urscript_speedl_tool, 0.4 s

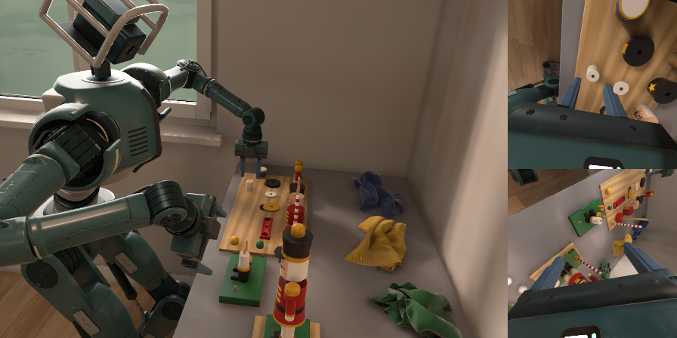R -56 523 789, 33 73 60, 18 -67 72, 110. L 22 693 1483, 0 100 -1, 99 0 -12, 42. Base. Camera 1501, 2 41 91, 100 -5 0

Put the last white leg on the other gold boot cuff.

speedl(in_tool([0.000, 0.000, 0.000, 0.00, 0.00, 0.00]), a=5) # right
rq_move(0) # right
speedl(in_tool([0.015, -0.002, 0.010, 0.00, 0.00, 0.00]), a=5) # left
rq_move(158) # left
set_base([0.000, 0.000, 0.000])
